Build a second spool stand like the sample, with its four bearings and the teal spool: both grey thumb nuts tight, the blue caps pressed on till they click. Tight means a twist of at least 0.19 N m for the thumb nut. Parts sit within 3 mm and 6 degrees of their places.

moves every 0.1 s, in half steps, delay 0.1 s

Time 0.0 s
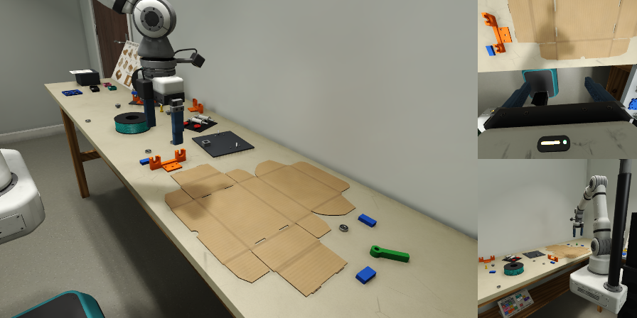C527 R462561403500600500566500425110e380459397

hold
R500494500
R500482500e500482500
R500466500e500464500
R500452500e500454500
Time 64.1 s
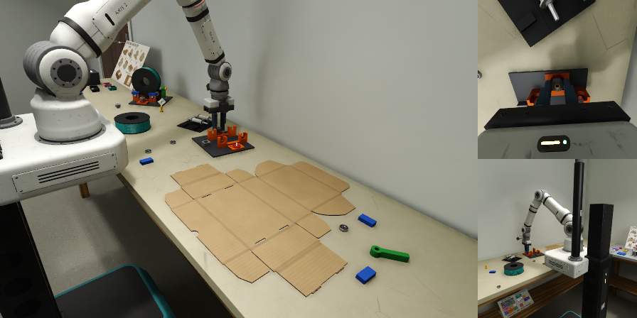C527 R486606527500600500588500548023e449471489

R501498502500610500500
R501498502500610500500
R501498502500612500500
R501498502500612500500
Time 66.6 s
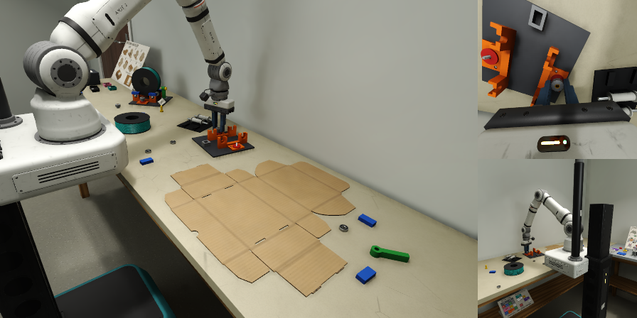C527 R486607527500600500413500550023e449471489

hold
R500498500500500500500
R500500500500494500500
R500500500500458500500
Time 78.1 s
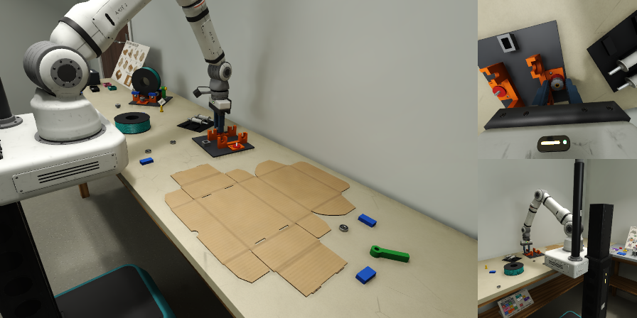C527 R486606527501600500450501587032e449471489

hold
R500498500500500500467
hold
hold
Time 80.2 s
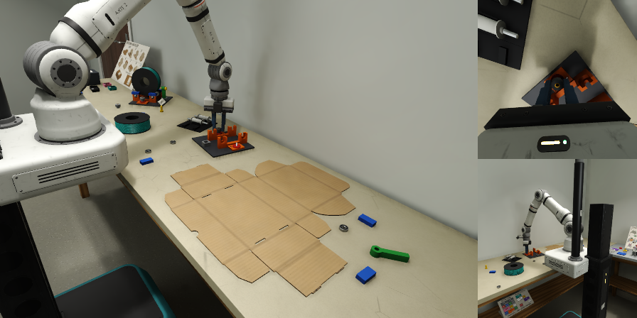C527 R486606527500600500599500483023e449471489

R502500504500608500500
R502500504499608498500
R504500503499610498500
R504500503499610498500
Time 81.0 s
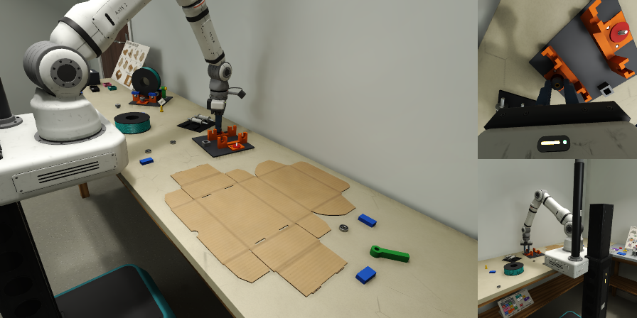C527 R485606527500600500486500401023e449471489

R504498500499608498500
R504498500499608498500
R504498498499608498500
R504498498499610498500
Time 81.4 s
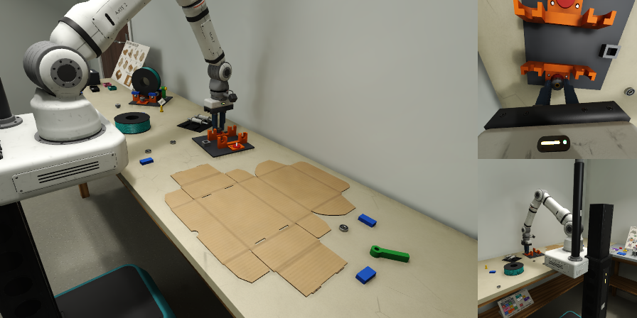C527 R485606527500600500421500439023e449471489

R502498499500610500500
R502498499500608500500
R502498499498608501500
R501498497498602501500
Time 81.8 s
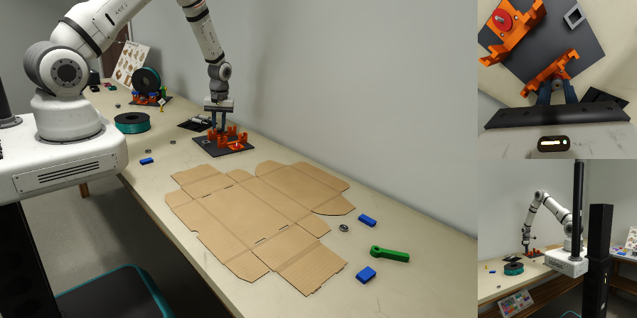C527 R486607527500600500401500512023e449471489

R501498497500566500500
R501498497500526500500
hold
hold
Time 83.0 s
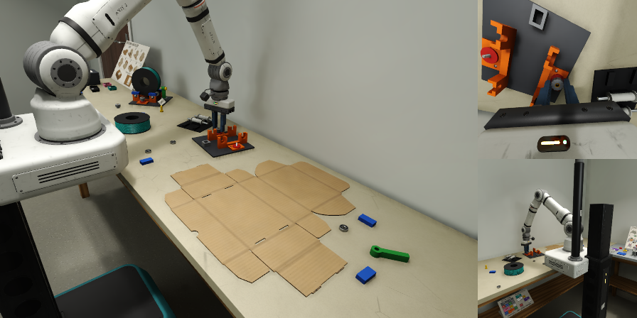C527 R486607527500600500413500549029e449471489

R499498498500496500500
R499498498500466500500
R500498500500426500500
R500500500500402500500
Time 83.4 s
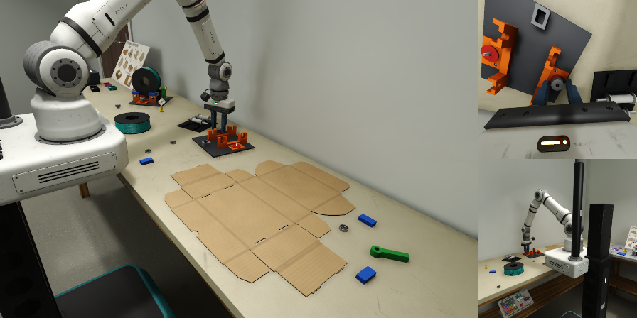C527 R486606527500600500409500541032e449471489

R500500500500396500500
R500500500500396500500
R500498500500394500500
R500498500500394500500
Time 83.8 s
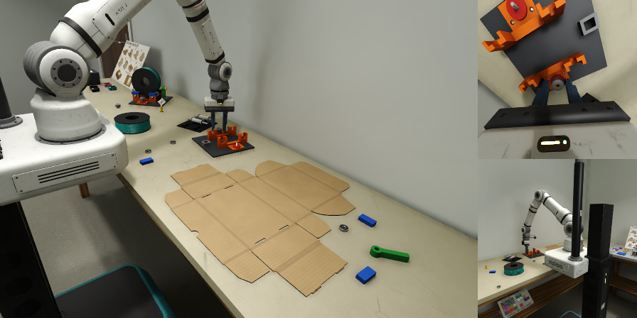C527 R486606527500600500404500471032e449471489

R499500498500396500500
R499500498500396500500
R500500500500396500500
R500498500500394500500
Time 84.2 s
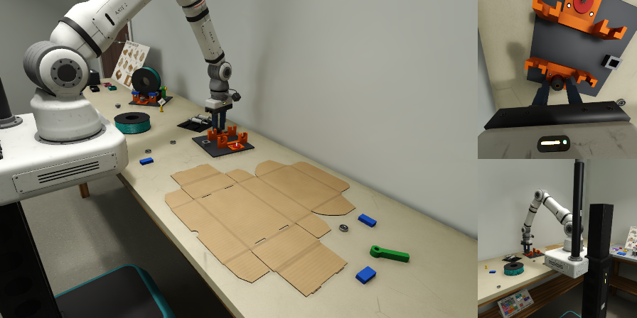C527 R486606527500600500449500414032e449471489

R500500500500394500500
R500500500500396500500
R500500500498396501500
R500500500498396501500
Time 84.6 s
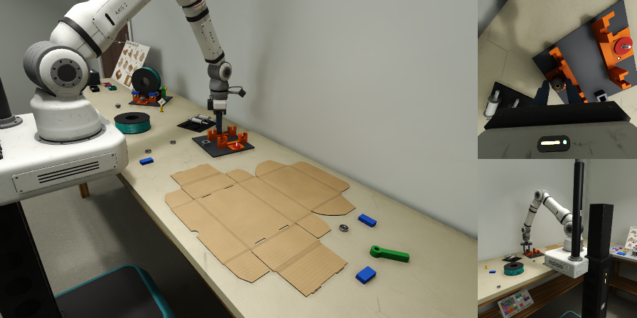C527 R486606527500600500521500402032e449471489

R500500500500396500500
R500498500501396502500
R499498498500398500500
R500500500500428500500
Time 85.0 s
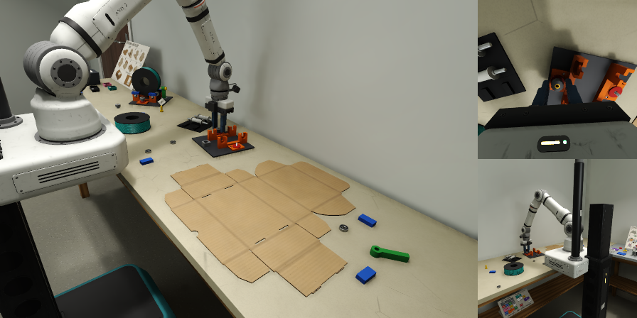C527 R486606527500600500582500442032e449471489

R500500500500468500500
hold
R500500500500500500467
hold
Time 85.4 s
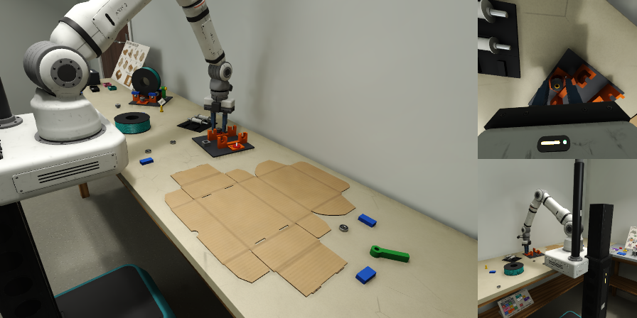C527 R486606527500600499596500472032e449471489

hold
hold
hold
hold
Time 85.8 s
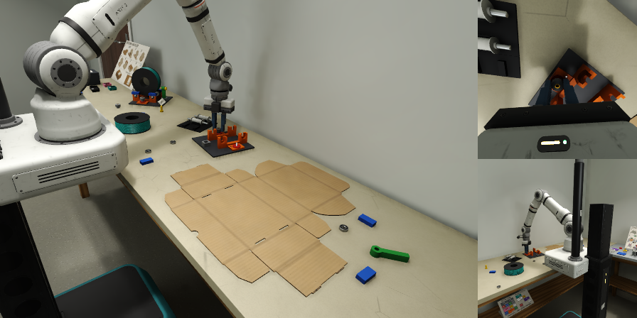C527 R486607527500600499596500472023e449471489

R502498499500542500500
R502498499500584500500
R500498500500604500500
R500498500500604500500
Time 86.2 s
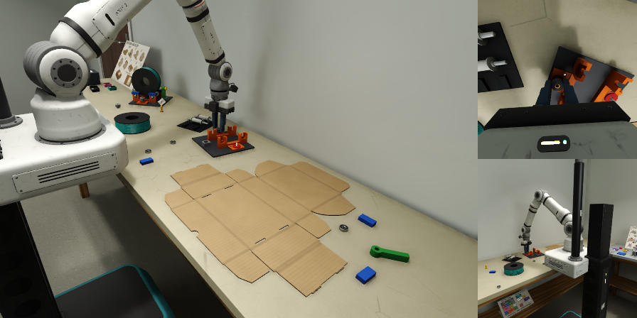C527 R486607527500600500579500439023e449471489

R500498500499604498500
R500498500499606498500
R500498500499606498500
R500498500500606500500
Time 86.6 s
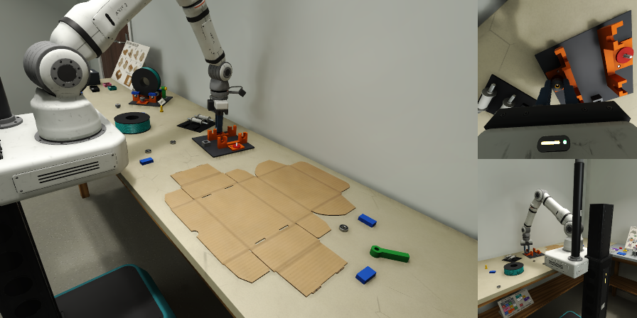C527 R486607527500600500507500400023e449471489

R500498500500604500500
R500498500500604500500
R500498500499606498500
R500500500500496500500
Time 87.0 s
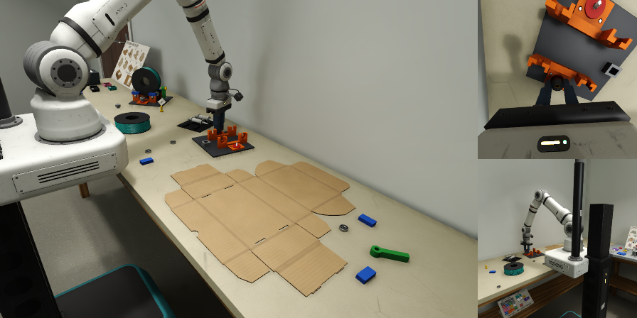C527 R486607527500600500445500416023e449471489

hold
hold
hold
hold
R500500500500512500500
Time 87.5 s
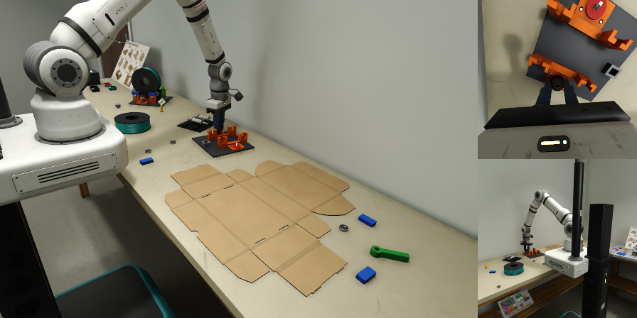C527 R486607527500600500455500411023e449471489

R500500500500526500500
R500500500500536500500
R500500500500536500500
R500500500500528500500
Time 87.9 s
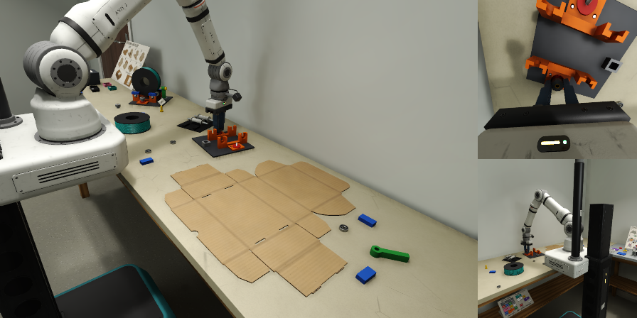C527 R486607527500600500440500420023e449471489

R500500500500518500500
R500500500500514500500
R500500500500514500500
R500500500500514500500
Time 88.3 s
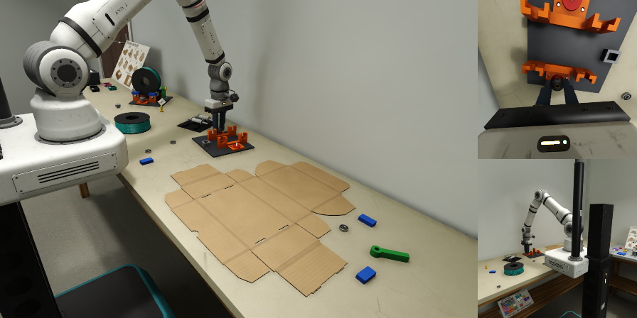C527 R486607527500600500431500428023e449471489

R500500500500512500500
R500500500500512500500
R500500500500496500500
hold
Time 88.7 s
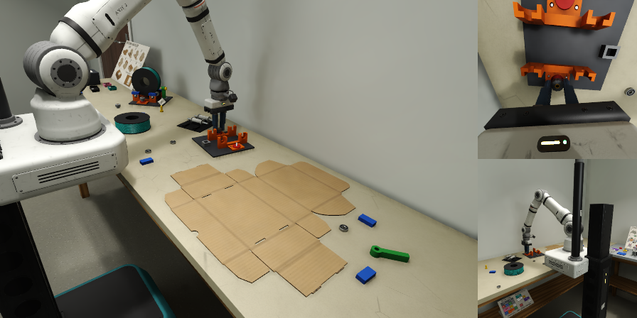C527 R486607527500600500426500433023e449471489

hold
hold
hold
R500500500500504500500
R500500500500510500500
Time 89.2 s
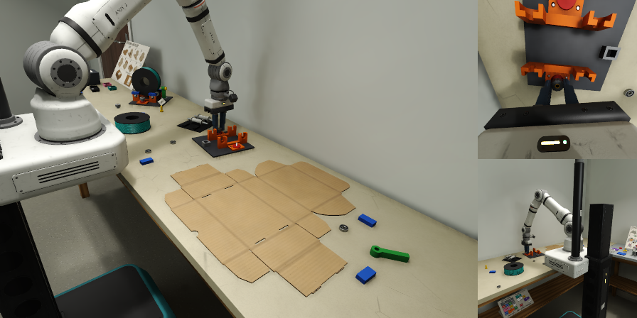C527 R486607527500600500428500431023e449471489

hold
hold
hold
R500500500500504500512
hold
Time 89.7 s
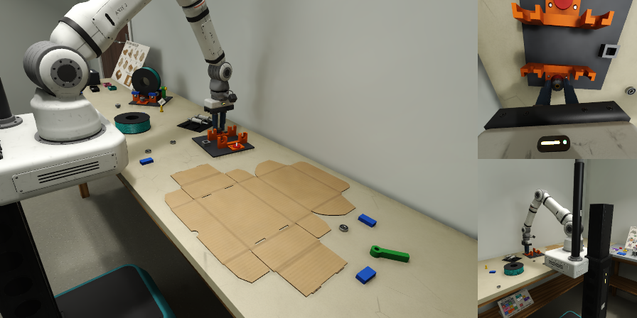C527 R486607527500600500425500433023e449471489

R500500500500502500500
hold
hold
hold
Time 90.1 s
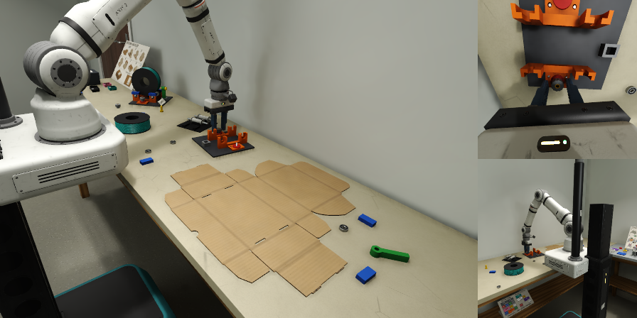C527 R486607527500600500425500434035e449471489

hold
hold
R500478500
R498460501500498500503
R491458505500494500500
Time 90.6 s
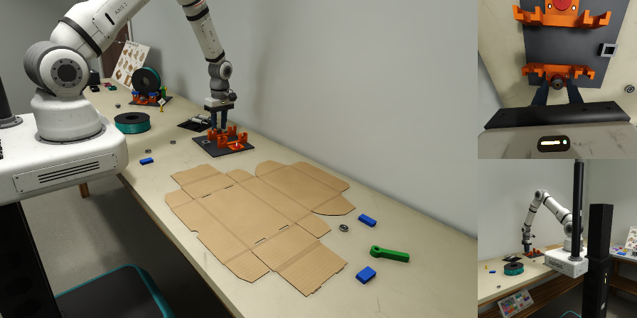C527 R486604527500600500425500434035e449470489

R476474510500486500500
R453488527500470500500
R427496542500454500500
R407500555500442500500
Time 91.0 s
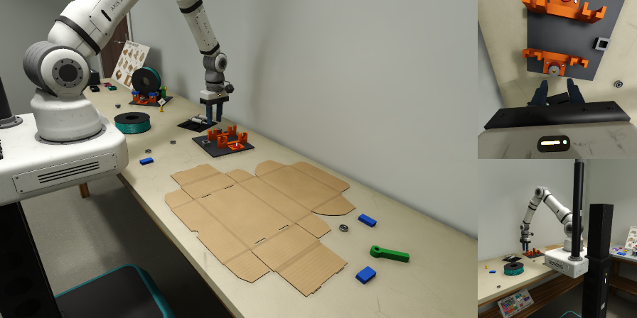C527 R477599532500600500439500421038e442466490

R394502560500434500500
R390502562500430500500
R388502563501428502500
R389502565501428502500
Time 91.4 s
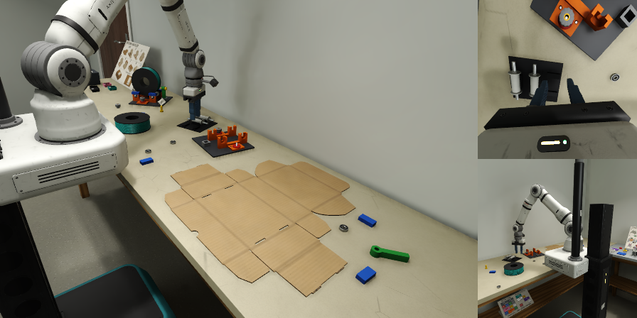C527 R458600543501600500477500403038e432465495

R389502565501430502500
R391502564500430500500
R390502562500430500500
R388500563501428502500
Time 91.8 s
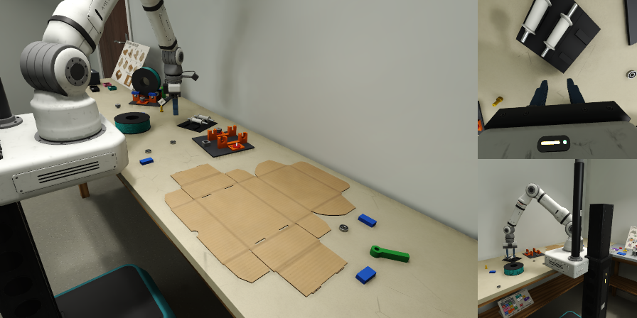C527 R435600556501600500528499404038e419467503

R388502563501428502500
R389502565501430502500
R391502564500430500500
R390502562500430500500
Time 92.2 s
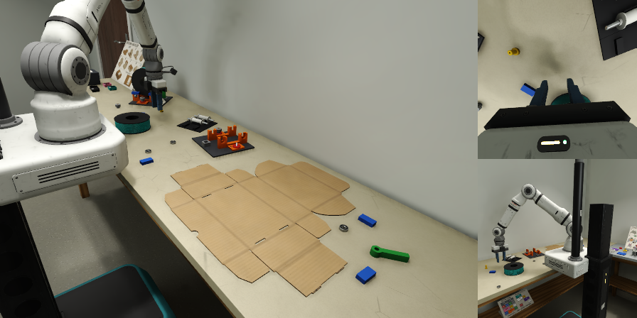C527 R412600570500600500571500430038e406470509

R390500562501430502500
R389502565501430502500
R389502565501428502500
R388502563501428502500
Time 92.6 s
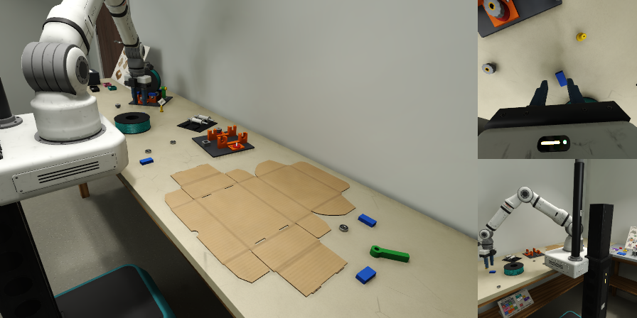C527 R390601583500600500596500474038e393477515

R390500562501430502500
R395502559500432500500
R403502555500436500500
R420502546501450502500
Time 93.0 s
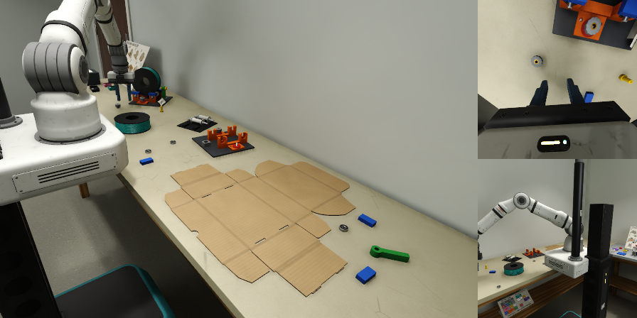C527 R368601596501600499597500523038e381488520

R443500534503464501500
R471500517503480501500
R489500506
hold
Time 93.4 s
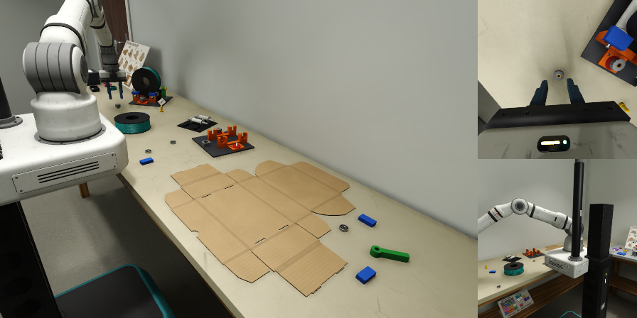C527 R358602602500600500589500545038e374497522

hold
hold
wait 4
R502520504
R504540507
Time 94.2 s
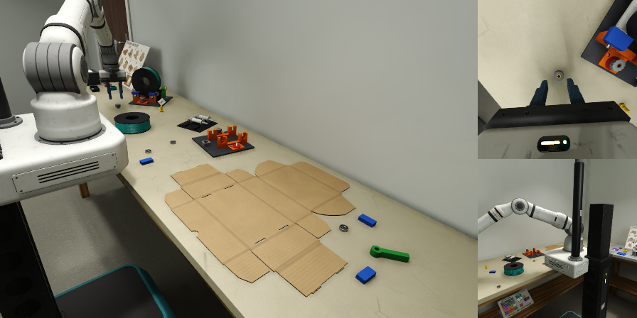C527 R358602602500600500590500544038e374496522

R503552505
R502544504
R500526500
hold
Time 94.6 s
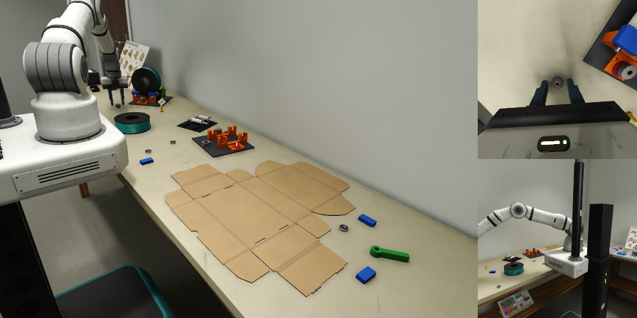C527 R358610603500600500590500544038e374503525

hold
R499498498500500500462
hold
R500500500
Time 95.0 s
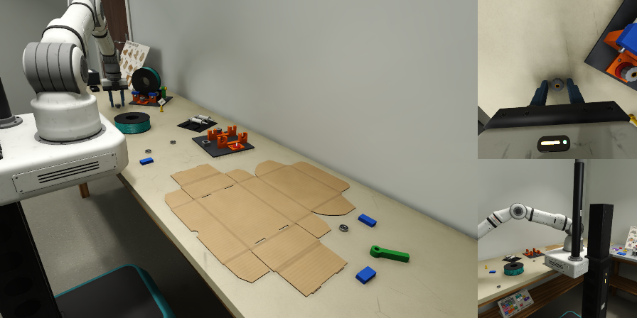C527 R358611603500600500590500544033e374504525

hold
hold
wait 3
R500478500
R504456498
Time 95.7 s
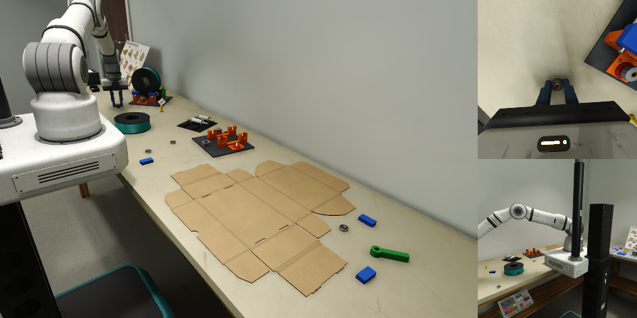C527 R358611603500600500590500544023e374504525

R513442491500496500500
R529446478500494500500
R556452460500488500500
R580456442500482500500
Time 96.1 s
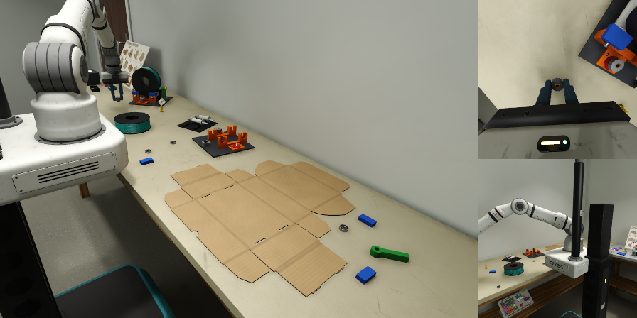C527 R361602601500600501589500546023e376495522

R599464430497478499500
R605472425497476499500
R607482424499476498500
R607486424500476500500
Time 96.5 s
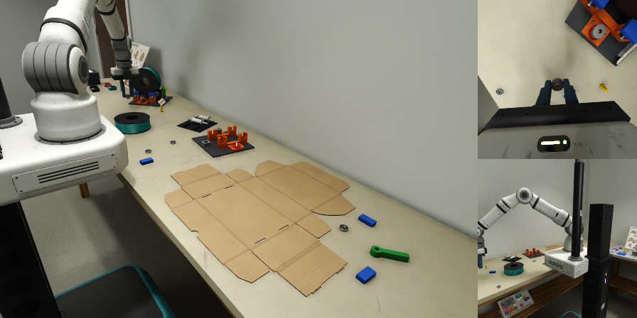C527 R379594587500600500581500559023e386478515

R609492423500474500500
R610494425499474498500
R609496423499476498500
R607496424499476498500
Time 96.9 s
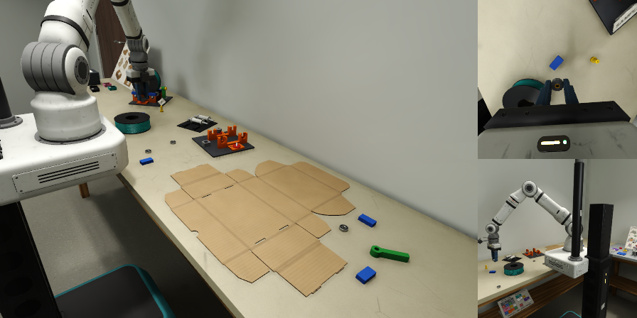C527 R402592571500600501569500572023e398467507

R603496426499476498500
R597496431499478498500
R582496441500482500500
R570498452500484500500
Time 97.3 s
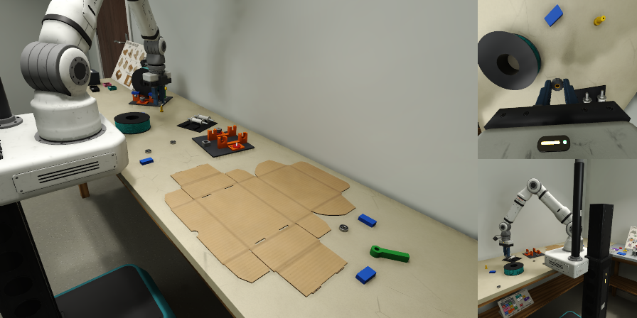C527 R423592556500600500556500583023e410460499

R563496456499486498500
R565496455499486498500
R578496446500482500500
R593496436500480500500
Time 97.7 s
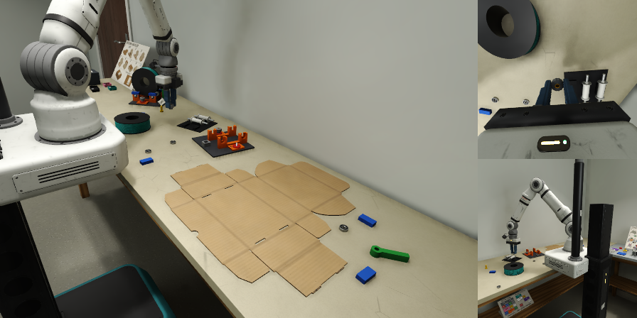C527 R437591546500600500547500588023e417458494

R602496427500478500500
R607496424499476498500
R609496423499474498500
R609496423499474498500
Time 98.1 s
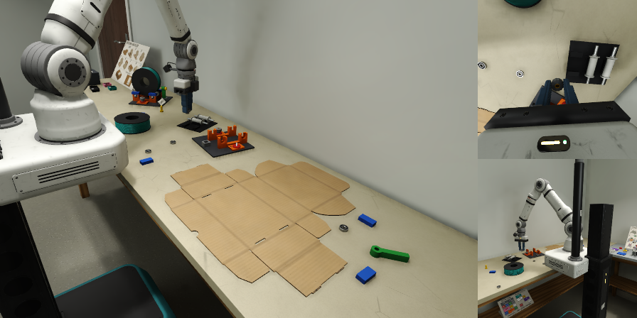C527 R457590532499600501532500595023e428456486

R609498423499476498500
R609502423499476498500
R609510423499476498500
R607516424500476500500
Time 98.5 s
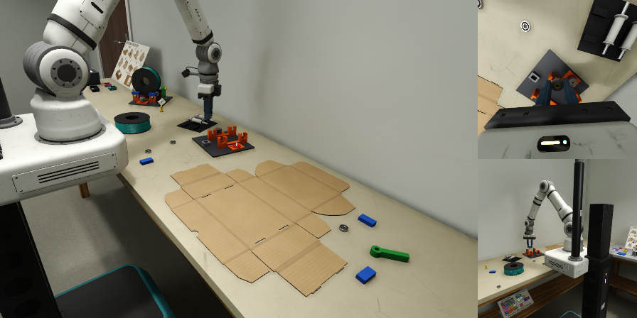C527 R479590516500600500515500599023e440456477

R601524429500478500500
R589532438499480498500
R565538455499484498500
R538536473499490498500
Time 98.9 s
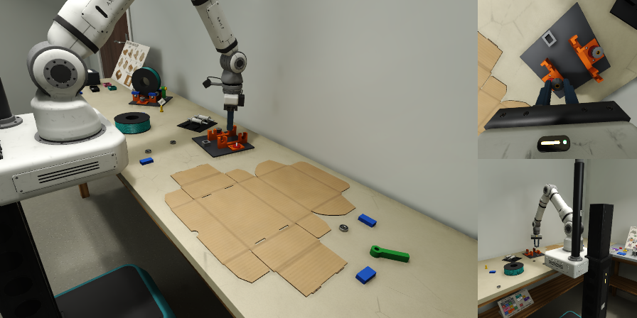C527 R501596500499600500497500600023e456463470

R517522489
hold
hold
R498500501
